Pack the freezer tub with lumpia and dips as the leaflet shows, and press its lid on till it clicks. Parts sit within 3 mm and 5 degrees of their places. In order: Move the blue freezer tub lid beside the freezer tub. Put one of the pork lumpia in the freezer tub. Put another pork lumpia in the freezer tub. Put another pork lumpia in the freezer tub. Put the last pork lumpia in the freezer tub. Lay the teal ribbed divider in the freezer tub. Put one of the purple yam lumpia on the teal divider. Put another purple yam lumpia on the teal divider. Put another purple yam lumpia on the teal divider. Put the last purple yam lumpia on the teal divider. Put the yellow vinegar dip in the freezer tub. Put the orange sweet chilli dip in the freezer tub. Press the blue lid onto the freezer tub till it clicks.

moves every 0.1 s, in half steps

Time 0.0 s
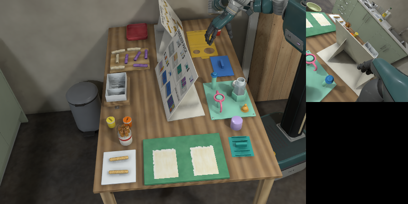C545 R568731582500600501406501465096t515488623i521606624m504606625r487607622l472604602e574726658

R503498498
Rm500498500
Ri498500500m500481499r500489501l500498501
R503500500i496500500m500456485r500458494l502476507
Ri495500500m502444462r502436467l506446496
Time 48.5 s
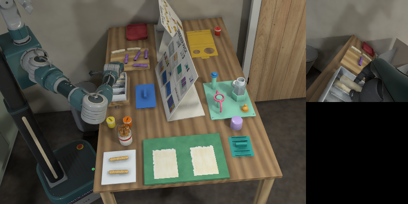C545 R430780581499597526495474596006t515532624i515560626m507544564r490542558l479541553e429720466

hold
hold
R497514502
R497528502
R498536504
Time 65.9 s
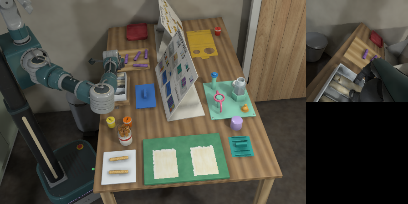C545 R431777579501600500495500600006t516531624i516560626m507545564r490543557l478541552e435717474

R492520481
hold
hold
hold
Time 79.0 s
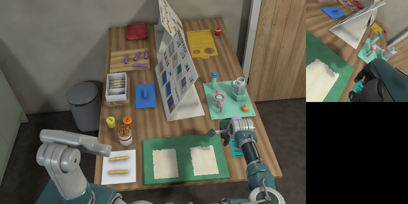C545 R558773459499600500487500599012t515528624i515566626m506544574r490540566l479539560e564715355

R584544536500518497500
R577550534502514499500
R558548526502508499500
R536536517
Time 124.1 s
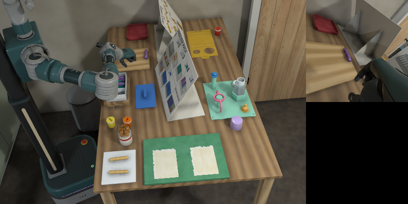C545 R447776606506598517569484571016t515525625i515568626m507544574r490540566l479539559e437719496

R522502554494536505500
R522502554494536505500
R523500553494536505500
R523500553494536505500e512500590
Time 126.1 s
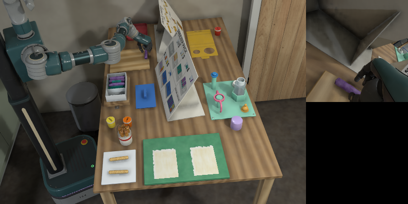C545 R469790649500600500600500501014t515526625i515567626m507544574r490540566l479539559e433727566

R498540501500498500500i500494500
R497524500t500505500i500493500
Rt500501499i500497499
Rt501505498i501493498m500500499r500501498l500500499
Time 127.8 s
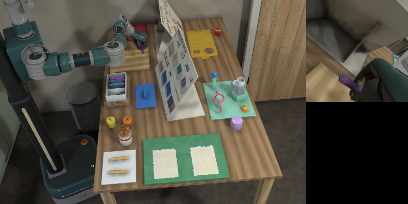C545 R465777640500600500599500515005t515532624i516561625m507544565r490541558l479541553e440720550

R469490441500462500500
R469498443500462500500
R469498443500462500500
R467502442498462501500
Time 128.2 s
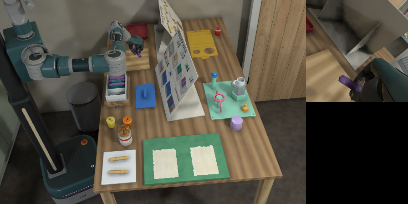C545 R458775625500600500589499545005t515532624i516561625m507544565r490541558l478541552e443719531

R469500443498464501500
R469500443500464500500
R469498443500464500500e490492416
R470500442500464500500e487488424
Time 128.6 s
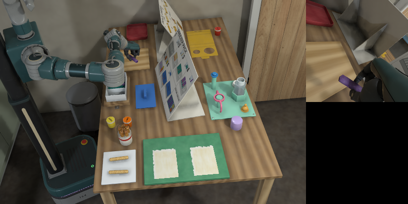C545 R452775614500600500576500565005t515532624i516561625m507544565r490541558l478541552e442718513

R470500445500464500500
R469500443500462500500
R469498443500462500500
R470498442500464500500
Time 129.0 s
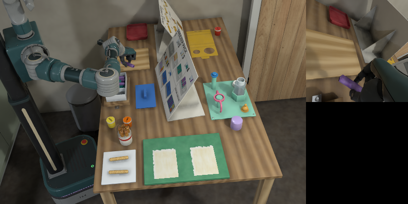C545 R445775600500600500553500585005t515532624i516561625m507544565r490541558l478541552e438716497

R469500443500464500500
R469500443500464500500
R470500445498464501500
R471498444497464500500
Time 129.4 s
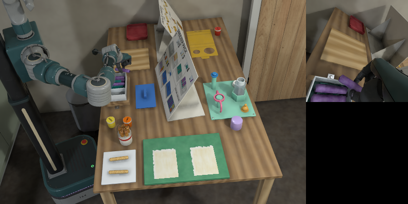C545 R439775589500600501532499595005t515532624i516561625m507544565r490541558l478541552e431715483

R470500442499462498500
R467502442500462500500
R469506443500466500500
R473514450500476500500
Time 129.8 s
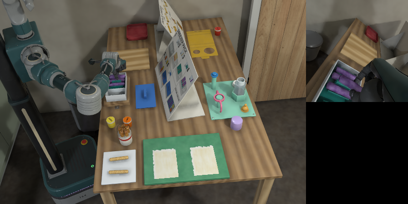C545 R433776575500600500502499600005t515532624i516561625m507544565r490541558l478541552e423714471

R478522462498484501500
R488516481
R496506495
R498500501
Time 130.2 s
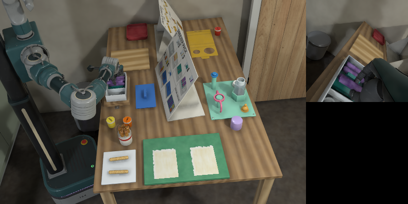C545 R430779570500600500495500600005t515532624i516561625m507544565r490541558l478541552e419715468

hold
hold
R498508501e501496502
R500518500
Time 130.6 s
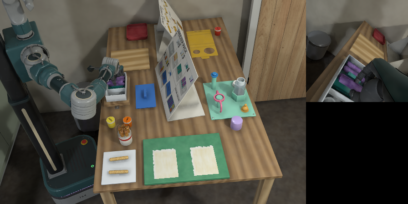C545 R430780570500600500495500600005t515532624i516561625m507544565r490541558l478541552e419715468

R500522500
R500522500t500505499i501495499r500501499
Rt500502500i500498500
Rt500499500i500501500r500499500
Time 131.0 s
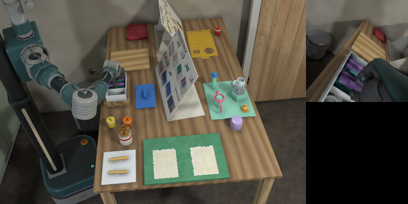C545 R430784570500600500495500600006t515532624i516561626m507544565r490542557l478541552e420716468

Rt500499500i500501500r500499501
Rt500498500i500502500
Rt500498500
hold
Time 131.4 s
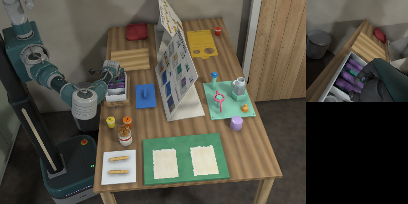C545 R430784570500600500495500600010t515529624i516563626m507544565r490541558l478541552e420716468

Ri499502500m500500502r500500502l500500502
Rm500498504l500499504
Rm500498505l500499503
Rt500499500m499498504r500500502
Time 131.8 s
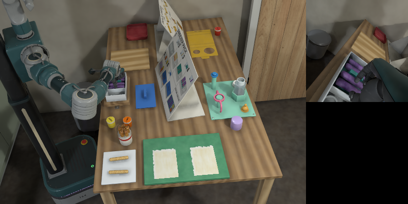C545 R430784570500600500495500600010t515529624i515565626m507543568r490541560l478540555e420716468

Rm499500502r500500502l500500502
Rm500500502l500500503
Rm500500502r500500502l501500502
Rm500500502r500500502l501500502
Rm500501502r500500502
Rr500500502
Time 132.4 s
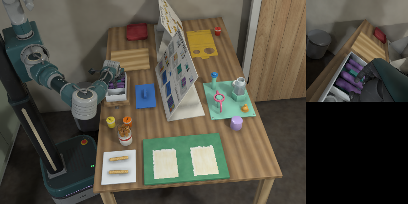C545 R430784570500600500495500600011t515528624i515566626m507542572r490541564l479540559e420716468

R497496502l500499501
R497484502m500501502
R501470504r500499501
R512462516
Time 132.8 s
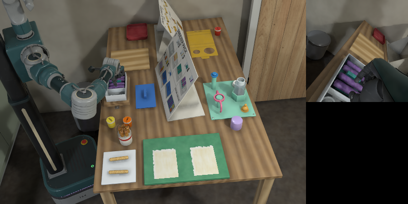C545 R431779570500600500495500600011t515528624i515566626m507543574r490540565l478539560e419715468

R522464528
R525474532
R521486527
R511494514
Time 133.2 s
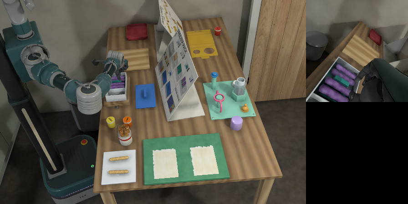C545 R436775576500600500495500600011t515528624i515566626m507544574r490540566l478539560e424714473

hold
hold
hold
B499500499
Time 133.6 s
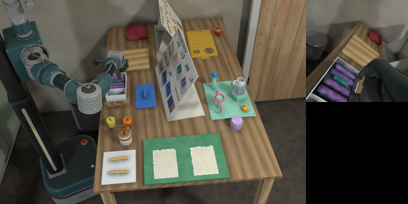C545 R436775576500600500495500600011t515528624i515566626m507544574r490540566l478539560e424714473

B497499491
B492497475
B486495457
B482494443
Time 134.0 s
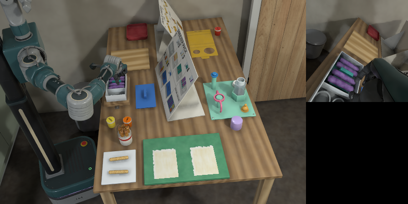C545 R435775564500600500504500600011t515528624i515566626m507544574r490540566l478539560e416714465

B479494435
B478494433
B479495436
B482495445
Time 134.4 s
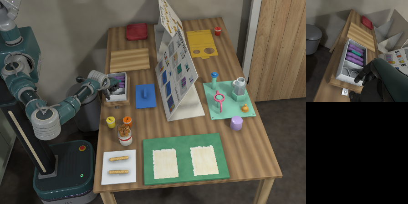C545 R426775537500600500523500597011t515528624i515566626m507544574r490540566l478539560e389714444

B487496458
B493498476
hold
hold
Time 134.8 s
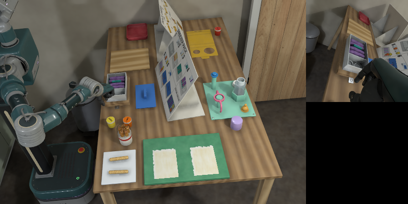C545 R422775530500600500529500596011t515528624i515566626m507544574r490540566l478539560e376714437

hold
hold
hold
hold
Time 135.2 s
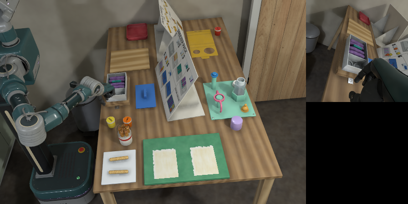C545 R422775530500600500529500596011t515528624i515566626m507544574r490540566l478539560e376714437

hold
R498498504
hold
hold
R499500498500508500500t500496500i500504499
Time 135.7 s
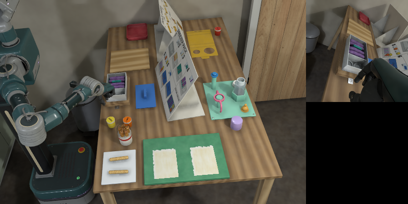C545 R422775530500600500529500596011t515528624i515566626m507544574r490540566l478539560e376714437

R501500494500516500500t500491500i500509499
R501498492500524500500t500486500i500515500
R501498489500530500500t500488500
R502500486500534500500
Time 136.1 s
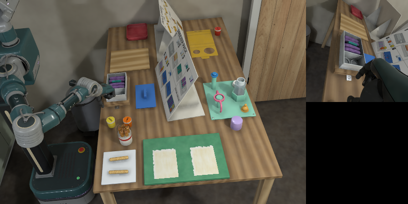C545 R423774528500600500544500590030t515516624i515579625m507544575r490540566l478539560e373714436

R502502486500536500500
R503502485500536500500i500501500
R503500485499534498500
R503500485499534498500
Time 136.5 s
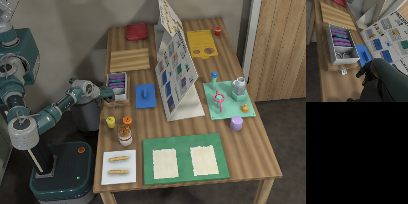C545 R424775524500600500566500575035t515513624i515581626m507544575r490540566l478539560e370714434

R503502485500536500500
R505504484500536500500
R505504484500536500500
R505506481500536500500
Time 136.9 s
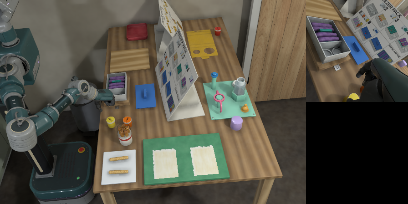C545 R425776520500600500584500555035t515513624i515581626m507544575r490540566l478539560e368715433

R504508479500534500500
R506512475498534501500e497500500
R509514473498532501500e497500500
R509520473499524498500e491500495
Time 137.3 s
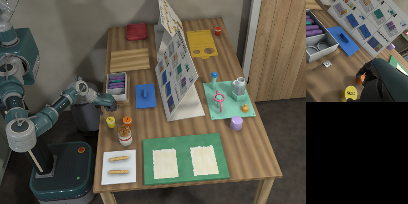C545 R427778515500600500595500532035t515513624i515581626m507544575r490540566l478539560e368716433

R505524474499514498500e485506494
R502514483
R501504494500502500500
hold
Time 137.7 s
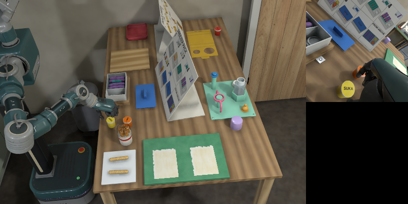C545 R428781510500600500597500526035t515513624i515581626m507544575r490540566l478539560e366717432

hold
hold
hold
R496516505
R496530505t500503500i500497500
